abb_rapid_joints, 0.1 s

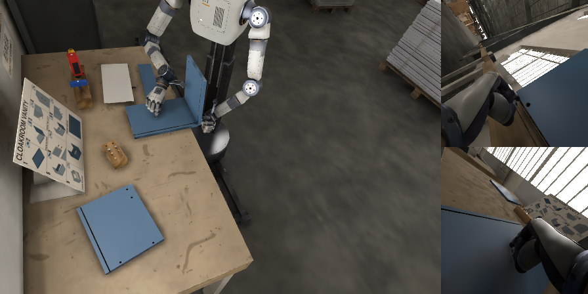R joints 18 25 -53 102 -20 -51 60, 544 -56 875, 40 8 -91, 90 16 40, 0, tips 21 44 80, 17 52 126, 6 44 75, -10 41 66, -23 39 60. L joints 17 18 -89 54 -87 -103 -127, 439 147 845, 82 -43 37, -38 -90 -22, 0, tips 21 -44 80, 17 -49 125, 6 -44 75, -10 -40 66, -22 -39 60. Torso joints 810. Base. Camera 1385 538 1888, -63 -16 -76, -43 89 16
T_ROB_R: MoveAbsJ [17.9,24.7,-53.2,101.6,-19.6,-51.4,60.0], vmax, fine, tool0;
T_ROB_R: g_MoveTo 0.0;
T_ROB_R: Set_thumb [21.3,43.9,80.3];
T_ROB_R: Set_index [16.7,51.6,125.5];
T_ROB_R: Set_middle [6.0,43.9,74.6];
T_ROB_R: Set_ring [-9.8,40.6,66.2];
T_ROB_R: Set_little [-22.7,38.9,59.7];
T_ROB_L: MoveAbsJ [16.7,17.8,-88.8,53.7,-86.5,-102.6,-126.8], vmax, fine, tool0;
T_ROB_L: g_MoveTo 0.0;
T_ROB_L: Set_thumb [21.0,-44.0,80.2];
T_ROB_L: Set_index [17.0,-49.1,124.9];
T_ROB_L: Set_middle [5.9,-43.6,74.6];
T_ROB_L: Set_ring [-10.0,-40.0,66.1];
T_ROB_L: Set_little [-21.9,-38.5,59.5];
Set_torso [809.9];
Set_base [0.0,0.0,0.0];

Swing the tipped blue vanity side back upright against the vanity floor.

T_ROB_R: MoveAbsJ [18.3,24.0,-53.7,98.3,-18.8,-50.6,59.9], vmax, fine, tool0;
T_ROB_R: Set_thumb [22.0,44.5,80.7];
T_ROB_R: Set_index [15.9,58.9,127.0];
T_ROB_R: Set_middle [5.9,43.2,74.6];
T_ROB_R: Set_ring [-9.8,40.1,66.8];
T_ROB_R: Set_little [-22.6,38.9,59.6];
T_ROB_L: MoveAbsJ [15.0,21.2,-89.4,60.8,-86.7,-102.8,-133.3], vmax, fine, tool0;
T_ROB_L: Set_thumb [21.0,-44.1,80.0];
T_ROB_L: Set_index [16.5,-53.1,125.9];
T_ROB_L: Set_middle [5.5,-43.0,74.5];
T_ROB_L: Set_ring [-10.0,-40.0,65.9];
T_ROB_L: Set_little [-21.8,-38.6,59.5];
Set_torso [808.8];
Set_base [-0.1,-0.1,0.0];
